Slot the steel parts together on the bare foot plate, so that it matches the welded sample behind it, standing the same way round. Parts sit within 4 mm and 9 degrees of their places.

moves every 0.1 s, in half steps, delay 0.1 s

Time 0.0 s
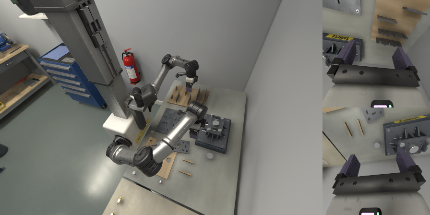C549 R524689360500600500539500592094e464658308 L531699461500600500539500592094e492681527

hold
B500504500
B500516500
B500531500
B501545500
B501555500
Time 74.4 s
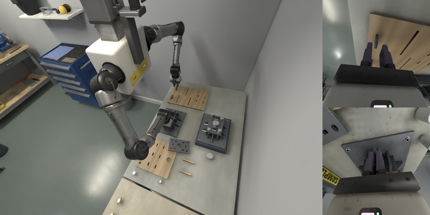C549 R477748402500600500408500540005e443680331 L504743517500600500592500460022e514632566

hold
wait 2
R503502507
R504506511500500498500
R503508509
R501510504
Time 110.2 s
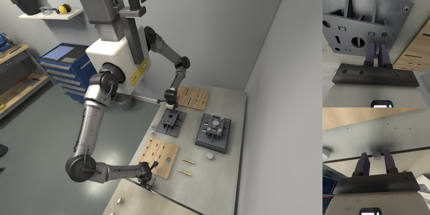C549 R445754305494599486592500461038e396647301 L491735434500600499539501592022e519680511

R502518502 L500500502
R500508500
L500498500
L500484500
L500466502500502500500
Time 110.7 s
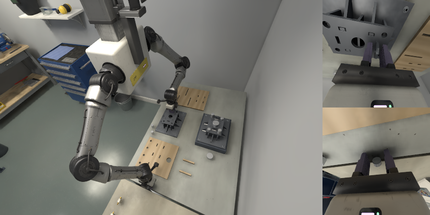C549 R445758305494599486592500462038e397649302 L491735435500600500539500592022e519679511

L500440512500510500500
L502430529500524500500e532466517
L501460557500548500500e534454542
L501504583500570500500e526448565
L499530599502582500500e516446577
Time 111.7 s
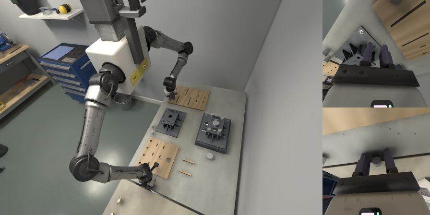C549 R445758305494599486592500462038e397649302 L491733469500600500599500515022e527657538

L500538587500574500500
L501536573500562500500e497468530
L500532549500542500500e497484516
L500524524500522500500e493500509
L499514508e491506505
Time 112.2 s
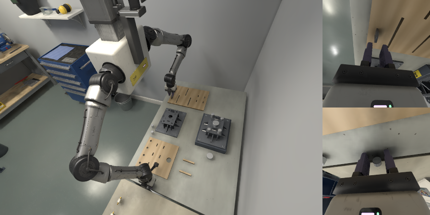C549 R445758305494599486592500462038e397649302 L491743488500600499592500461022e525650546

L500504502
R502500500
hold
hold
hold
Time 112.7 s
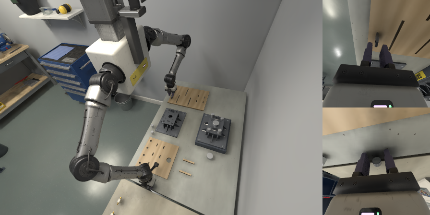C549 R445758305494599486592500462038e397649302 L491744489500600499592500460022e525650547

R500500500500500500462
hold
hold
hold
hold
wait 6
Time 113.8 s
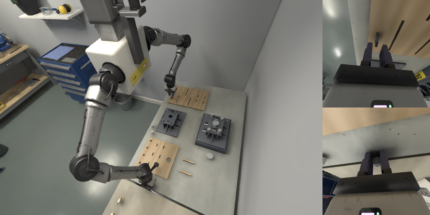C549 R445758305494599486592500462021e397649302 L491744488500600499592500460022e525650547

hold
R500492502
R501476504502500500500
R505458521509502497500
R514448551520506491500
R519454582528512486500
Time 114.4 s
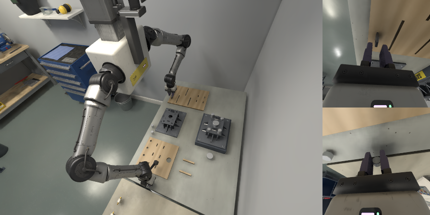C549 R446750310497600492592500460021e395644300 L491744488500600499592500460022e525650547

R525468601537514484500
R527478610539514482500
R529480612540514478500
R529480612540516478500e497508504
R529480610538516476500
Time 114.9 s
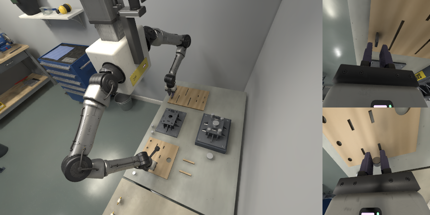C549 R453743338515596525585500448021e393643300 L491744489500600500592500460022e525650547

R531478610536514475500
R529478612537514473500
R529478610537514473500
R528478608537516471500
R530476608535516471500
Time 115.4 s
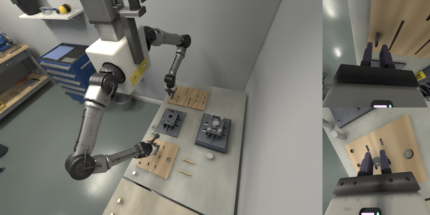C549 R461737367541576550577500436021e390652305 L491744488500600500592500460022e525650547

R528474608533514471500e467566556
R530474606533514469500e465572565
R528476604531516469500e473570569
R528474604529516468500
R528472604530514466500
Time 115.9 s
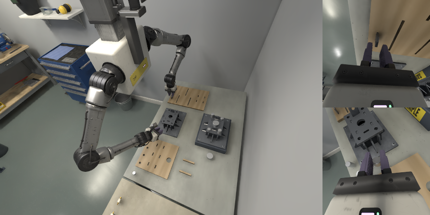C549 R469731395566544561568500426021e383670322 L491744488500600500592500460022e525650547

R525480597527514468500
R525488587525512472500
R516502565518510478500
R510514536510506487500
R502518512505502495500
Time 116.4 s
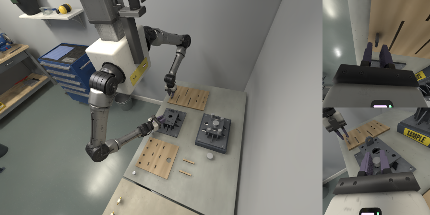C549 R474729415579516559560500420021e387683336 L491744489500600500592500460022e525650547

R500510502
hold
hold
hold
hold
R500506500 L500510500
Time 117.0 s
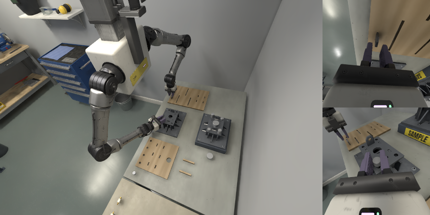C549 R474730415579515559560500420021e388684336 L491744488500600499592500460022e525650547

R500512500 L500522500502502498500
R500516500 L500532500
R500516500 L500534500500500500500
R500514500 L500526500
R502510500 L500516500
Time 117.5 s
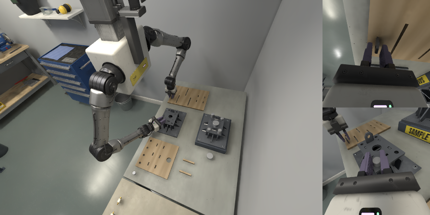C549 R474734415579515559560500420021e390685336 L491751489500600500592500460022e524654544

R502506500 L500508498
hold
hold
hold
R500502500498500502510 L500500502500500500478
R500502500498500502509
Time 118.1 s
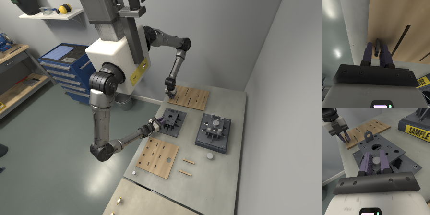C549 R474735415579516559560500420021e391685336 L491752489500600500592500460022e524655544

hold
hold
hold
hold
hold
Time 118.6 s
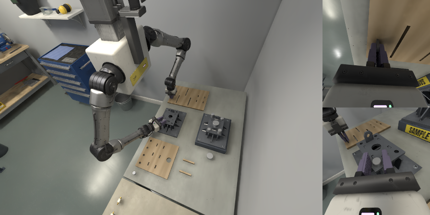C549 R474735415579516559560500420030e391685336 L491752489500600500592500460006e524655544

hold
Re511500492
R500502500500498500500e525498482
R500502500e534494477
Re540492476
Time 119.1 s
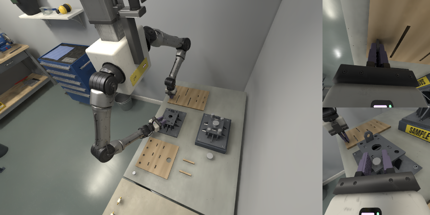C549 R475735415579515560560500420030e395684333 L491752489500600500592500460006e524655544

Re543492474
Re546494475
Re550492476
Re554490478
Re556490480
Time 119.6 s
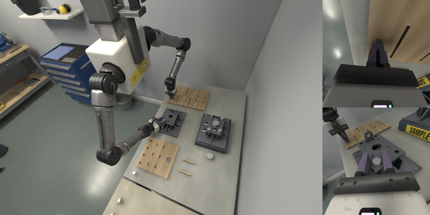C549 R474735415579515560560500420030e407682327 L491752489500600500592500460006e524655544

Re559490483
Re563490486
Re565490488
Re566490492
R498498502e556488495 L500494500
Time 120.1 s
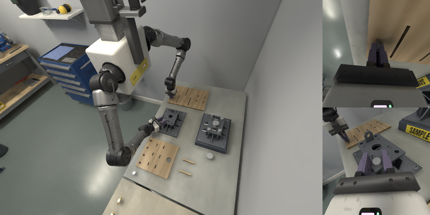C549 R474735415579515559560500420030e423679323 L491752489500600500592500460006e524655544

R500480502e522488489 L500480500
R495458495497498504500e494478475 L499462494500496500500
R482444475493488509500 L496440477500486500500
R467448450485474518500 L495428453500474500500
R451480425476460525500 L493440426500458500500e516516466
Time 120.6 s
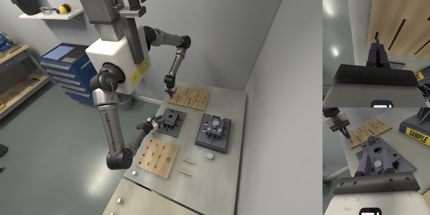C549 R471725410572525565567500426030e424669313 L491740484500600500595500469006e525652545

R439514411469452528500 L490458407500446500500
R434530405463450527500 L488466399500442500500
R434534403462448524500 L487466401500440500500
R432534402460448520500 L489466401500440500500
R442532408461454516500 L492470408500446500500e500546425
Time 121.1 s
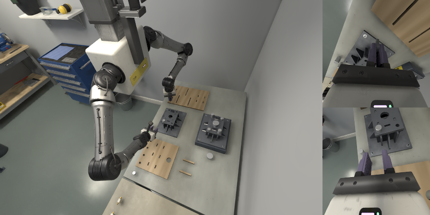C549 R454731386531559575593499462030e424644298 L488730459500600500598500521006e527665528

R458522433470466509500 L492480434500462500500e499532443
R474514457481478505500 L496488463500476500500e497520465
R480512473485484504500 L498492477500484500500
R484512471485486504500 L496490475500484500500
R483510469485486504500e485490496 L496490471500484500500
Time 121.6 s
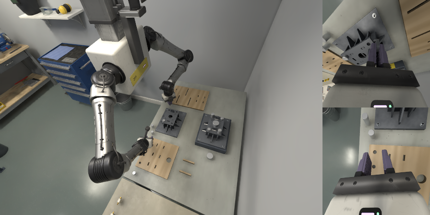C549 R446734373512574566598499483030e430635295 L487726447500600501590500544006e526671518

R482508471488486502500e477492494 L496492471500484500500
R477510468488484502500e468494495 L497490467500482500500
R465518440476470500500e442492493 L493482442500466500500
R449524411462458500500e420490493 L491472416498450500500
R440528393454452497500e412490496 L487468401498442500500
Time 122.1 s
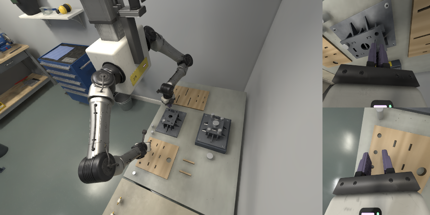C549 R438738360497586551600499506030e417632293 L485722434500600500574500567006e523677506

R440528391455450493500e417492501 L489470401500442500500
R444528394455450489500e420494506 L491492414500448500500
R446526394458452485500e424492508 L491518428500456500500
R449528401462454482500e442490507 L495544457500474500500
R457528414467460481500e463494506 L497558483498490500500
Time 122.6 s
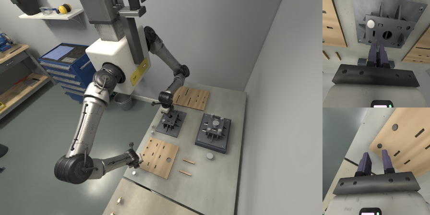C549 R423746332494599512587500549030e398630295 L483722413499600501540500592006e514685488

R473526443478472486500 L502550498
R484524473489486492500 L501534504
R496516489496494497500 L502518502
R500506498498498500500
L500500500
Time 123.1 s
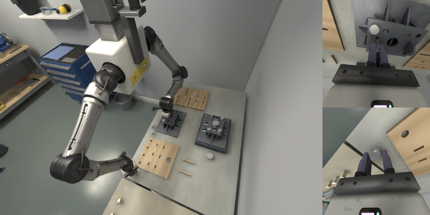C549 R419750323500600500579500561030e396631295 L483731413499600500539500592006e512687489

hold
hold
hold
R502514498500500500510 L500506500
R503528496 L500512500502500498500
R502530498 L500516502
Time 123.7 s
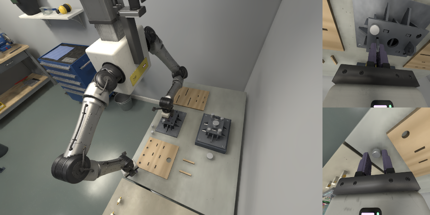C549 R419753323500600500579500561031e397633296 L483732413500600500540500592006e512687489

R500522500 L500516500
L500516500
R500504500 L500512500
L500506500
L500502500
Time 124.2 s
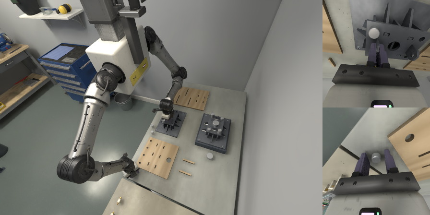C549 R419756323500600500579500561040e399636296 L483735413500600501540499592006e511688489

hold
hold
R500500500500500498460 L500502500500500500534
hold
hold
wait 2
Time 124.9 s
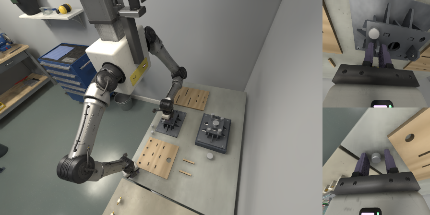C549 R419756323501600500579500561032e398636296 L483735413500600501540499592026e511688489

hold
hold
hold
R502490500 L500490500
R504474503 L500474500
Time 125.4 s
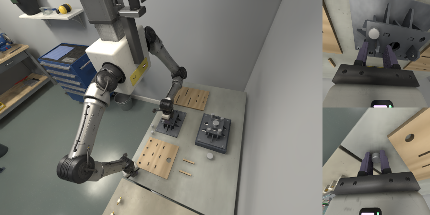C549 R419756323501600500579499561021e398635296 L483735413500600501540499592040e511688489

R514456516500494500500 L506454511e519488507
R530444541500486500500 L519438531e530480527
R548448566500478500500 L535444560e536476556
R558462582500474500500 L546468582e533472584
R563472587500472500500 L550488595e526466601
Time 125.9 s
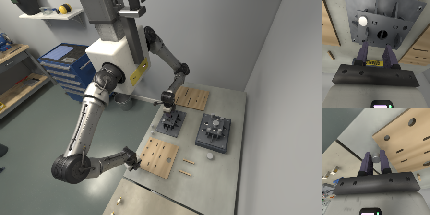C549 R428743335500600500570500571021e399632295 L489723424500600500540500592040e518683500

R563474589500470500500 L551494597e521460609
R563474587500470500500e576540506 L552496595e517454610
R563474587500470500500 L552496595e513448607
R565474587500472500500 L554496596500500500500e507442606
R563474587500472500500 L554496596e502436606
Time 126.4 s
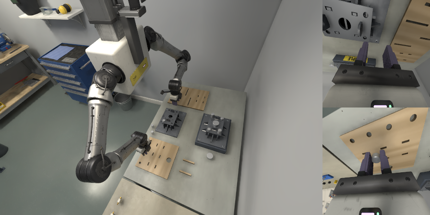C549 R445737358500600500548500587021e419643297 L503721449500600500540500592040e522670528

R563474587500470500500 L551496597e496430601
R563474587500470500500 L552496595
R563474589500472500500 L554496596
R561474587500472500500e607530551 L552496595
R563474587500470500500e611520556 L548498593
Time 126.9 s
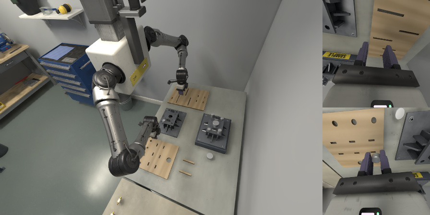C549 R461730382500600500523500597021e446653307 L516720475500600500540500592040e519651553

R564474585500470502500e605516563 L547500584
R561472587502472502500e601510569 L536506564
R563472587502472500500e596504572 L522514540
R564474585500472500500e591500577 L510514516
R564474585500470500500e585494580
